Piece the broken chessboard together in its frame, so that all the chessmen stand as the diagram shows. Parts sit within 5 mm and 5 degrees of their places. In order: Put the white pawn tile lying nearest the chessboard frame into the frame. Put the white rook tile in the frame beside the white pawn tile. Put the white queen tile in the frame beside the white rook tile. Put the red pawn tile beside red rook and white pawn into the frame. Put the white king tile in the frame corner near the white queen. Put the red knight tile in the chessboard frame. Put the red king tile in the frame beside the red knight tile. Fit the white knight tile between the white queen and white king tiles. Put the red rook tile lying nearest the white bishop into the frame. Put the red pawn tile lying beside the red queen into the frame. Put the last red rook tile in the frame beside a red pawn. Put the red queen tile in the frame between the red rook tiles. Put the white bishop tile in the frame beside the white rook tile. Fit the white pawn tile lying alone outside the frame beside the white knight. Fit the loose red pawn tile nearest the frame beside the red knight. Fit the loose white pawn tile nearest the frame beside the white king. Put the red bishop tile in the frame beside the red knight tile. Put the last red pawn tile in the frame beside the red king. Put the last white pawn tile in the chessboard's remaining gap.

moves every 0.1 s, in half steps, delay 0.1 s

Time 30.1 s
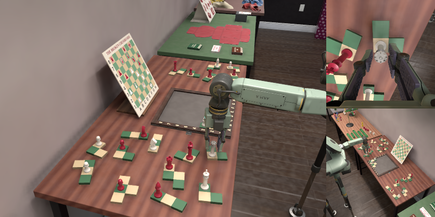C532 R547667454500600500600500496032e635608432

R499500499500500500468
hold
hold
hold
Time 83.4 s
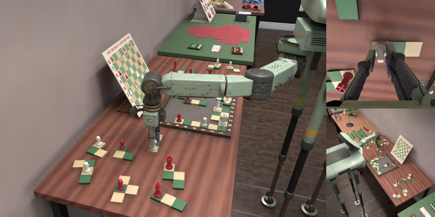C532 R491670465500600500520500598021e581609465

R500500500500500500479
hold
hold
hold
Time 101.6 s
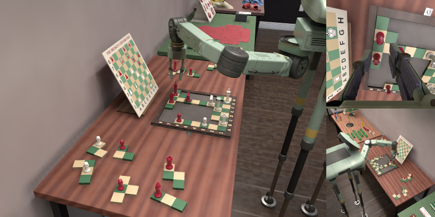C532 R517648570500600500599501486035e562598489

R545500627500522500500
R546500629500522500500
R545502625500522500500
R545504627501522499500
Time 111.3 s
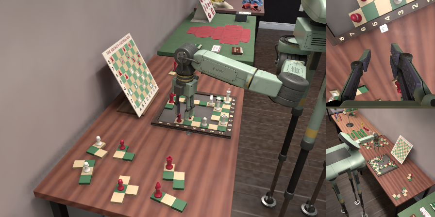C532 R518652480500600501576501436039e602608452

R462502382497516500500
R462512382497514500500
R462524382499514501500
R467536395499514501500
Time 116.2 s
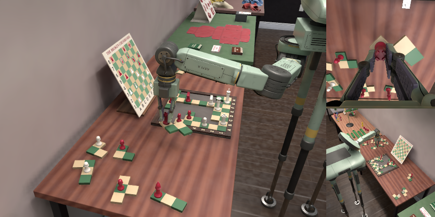C532 R503646476500600499598500481019e590603460

R493502630500432500500
R494510626500434500500
R495528602501446501500
R496550568503462500500
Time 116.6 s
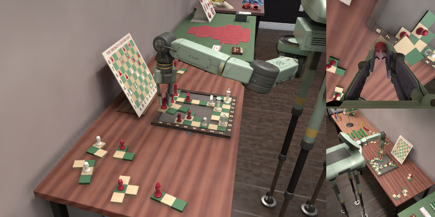C532 R501648507500600499593500536019e580602468

R497566535501478499500
R498570514
R499550501
R501528499501500501500
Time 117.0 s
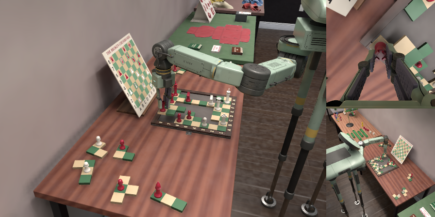C532 R500661514501600500587500549019e578608468

R501510499
hold
hold
hold
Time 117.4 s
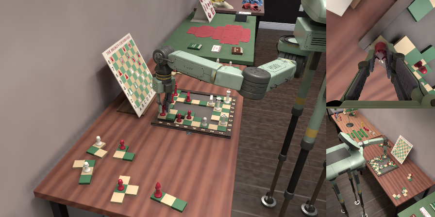C532 R501664514500600500587500549019e578609468

R499504501
R499512501
R499518501
R500520500
R501516499500502500500
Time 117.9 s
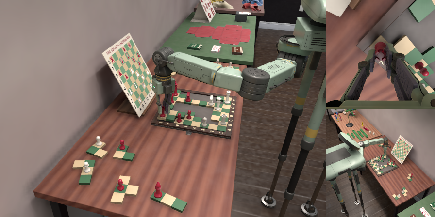C532 R500666514500600500587500549019e578610468

R500514497
hold
hold
hold
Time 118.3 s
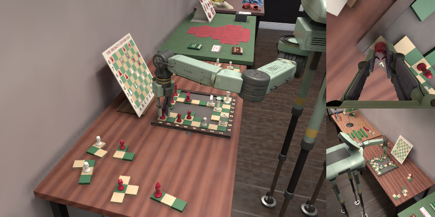C532 R500668514500600500588500548020e578611468

hold
R500500500
R500500500500500500510
R500500500500500500509
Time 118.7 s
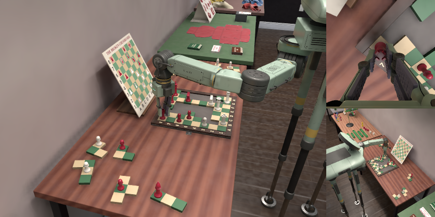C532 R500668514500600500588500548020e578611468

hold
hold
R500496500
R500490500
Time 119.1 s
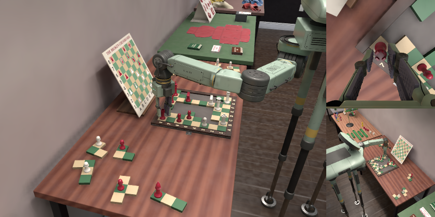C532 R500668514500600500588500548029e578611468

R499472501
R499448501
R502432510500498500500
R505430524500492500500
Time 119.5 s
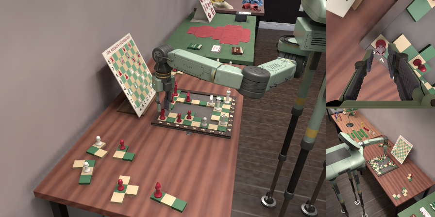C532 R500660514500600500588500548029e578608468

R509444549499484499511
R511464582500476500500
R516486608500470500500
R518496618500466500500
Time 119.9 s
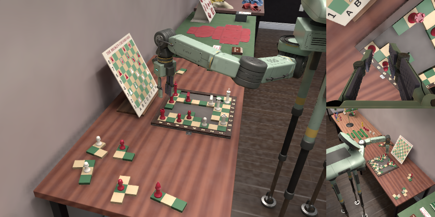C532 R503649531500600500578500562040e573600475

R518500627500464500500
R518500624500464500500
R519500628500462500500
R519500625501462499500e457494575
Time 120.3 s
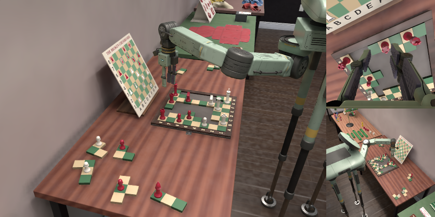C532 R507649558500600499559501581040e563597489

R517500625503462500500e459498579
R518500624501462501500
R518498627501464501500
R519498625500464500500
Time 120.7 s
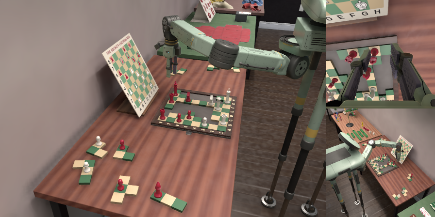C532 R510649585500600500534500594040e555595507

R519500625500462500500
R518502624501464501500
R518506624501464501500
R519510625501462501500
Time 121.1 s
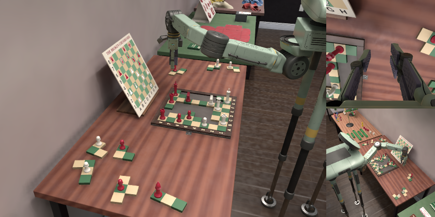C532 R514650612500600500507500600040e551594530

R518516627501462501500
R518520624501464501500
R518520618501466501500
R514518601501470501500
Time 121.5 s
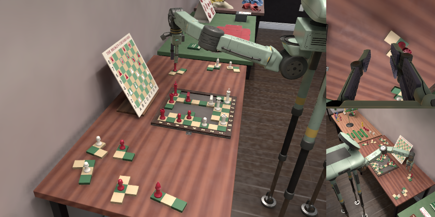C532 R518653639500600499480501598040e553597556

R509514575501478501500
R506510544501488501500
R501504517501494501500
R499500504
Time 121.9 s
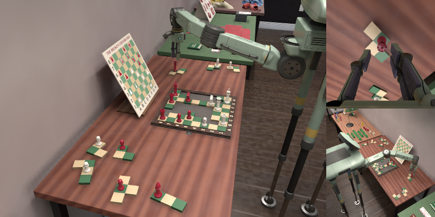C532 R520656650500600500469500595040e556599568

hold
hold
R497512500
R497526500
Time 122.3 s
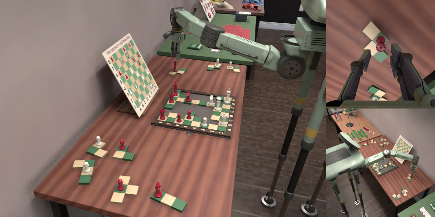C532 R520656651500600500468500595040e556599568

R499538501
R499542501500500500492
R500536500
R500526500
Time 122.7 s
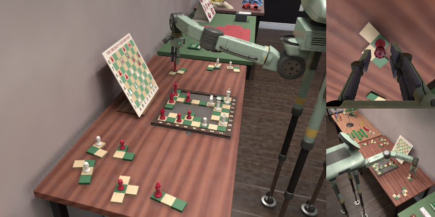C532 R520664651500600500468500595032e555603568

R500514500
hold
R500500500
R500500500500500500468
hold
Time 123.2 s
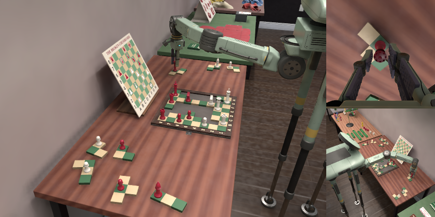C532 R520666651500600500468500595032e555604568

hold
hold
hold
hold
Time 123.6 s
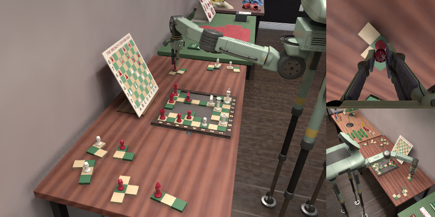C532 R520666651500600500468500595020e555604568

hold
hold
R500498500
R500486500
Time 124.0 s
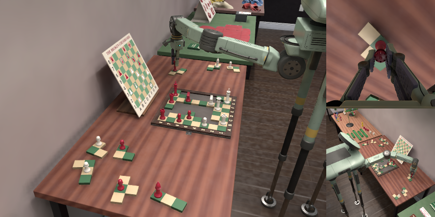C532 R520666651500600500468500595020e555604568

R500472500
R500458500
R500450500
R500456500
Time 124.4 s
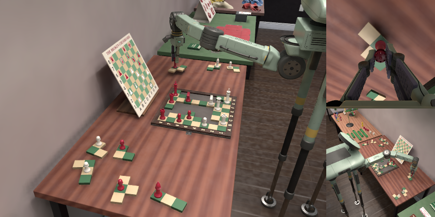C532 R520658651500600500468500595019e556600568

R500468500
R500484500
hold
hold
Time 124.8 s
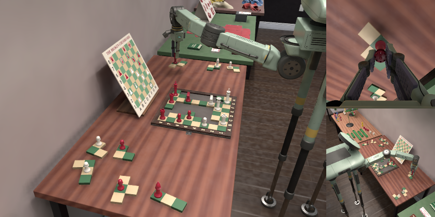C532 R520654651500600500469500595019e557599569

R498496493500504500500
R498490482500512500500
R497478459500530500500
R497466434500548500500
R496456411499562499500
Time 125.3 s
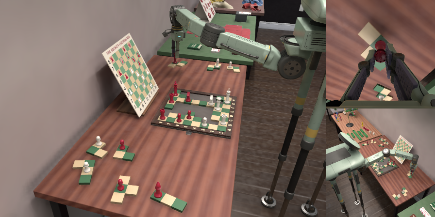C532 R519651645499600500484500599019e554596559

R495450397499572499500
R495452391500576497500
R492460391500576497500
R492472388499578499500e498502400
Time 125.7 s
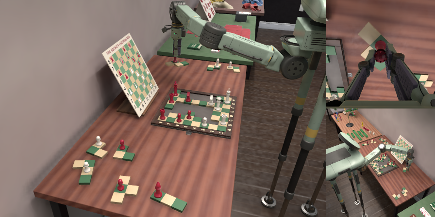C532 R518641623499600501536499593019e552591537

R494486390499578499500
R494496393499576499500
R494498393499576499500
R494500390499578499500
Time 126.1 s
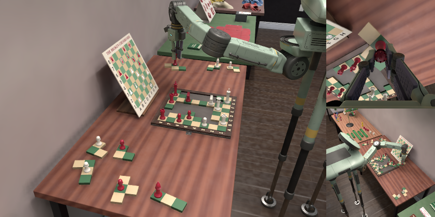C532 R517638599499600501581500558019e554593515

R494502393499576499500
R492502388499578499500e528512411
R494500390499578499500e538494415
R494498393500578500500e539496424
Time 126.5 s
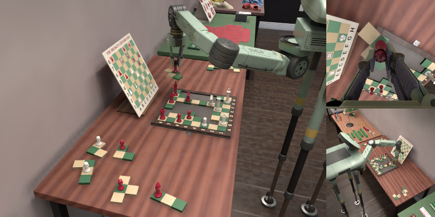C532 R516638576500600501600500505019e560595496

R494500393500578500500e540506425
R494502393499576499500e546496431
R494502390497578500500e548498435
R495512394499576501500e549502439
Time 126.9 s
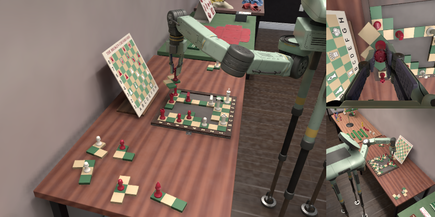C532 R514638555500600501590500456019e567595484

R494530401500572500500e548508443
R493554417499560499500e540520452
R497572442499542499500e522542465
R498578470500524500500e511544477
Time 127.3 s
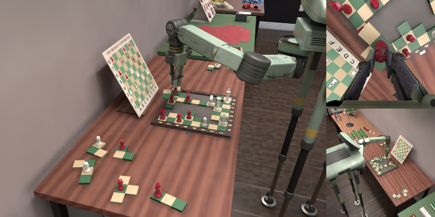C532 R513644534500600501557500418019e577598471

R498568490500510500500e502536489
R500546497e500524494
R500524500e503508497
Re501502499
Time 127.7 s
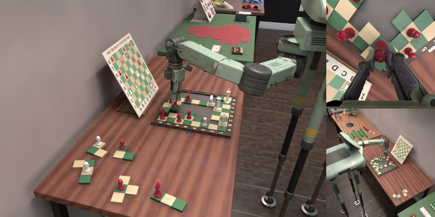C532 R513659530500600500547500411019e578606468

hold
R500498500
hold
hold
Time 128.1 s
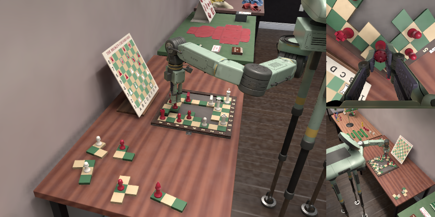C532 R513660530500600500547500412019e578606468

R500504500
R500512500499498501500
R500518500
R500520500
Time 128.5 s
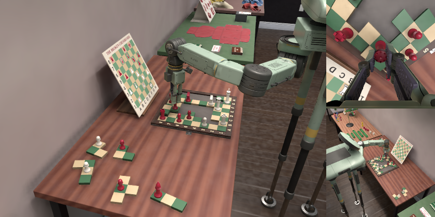C532 R513661530500600500547500412019e578607468

R500516500
R500512500500498500500
hold
R500502500
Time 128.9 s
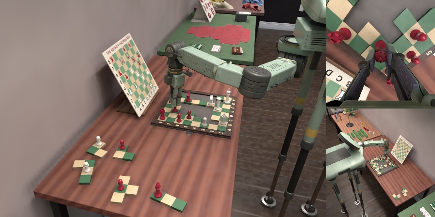C532 R513664530500600500548500412019e578608468

hold
hold
R500500500500500500510
hold
hold
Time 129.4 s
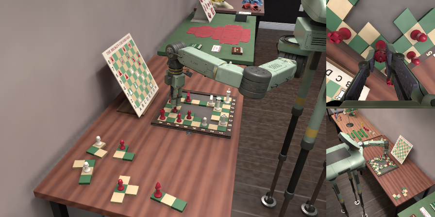C532 R513664530499600500548500412020e579608467

hold
hold
hold
R500496500
R500490500
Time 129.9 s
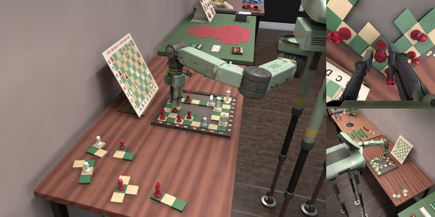C532 R513664530500600500548500412029e578608467

R499472499
R499446499
R504430507
R510428518
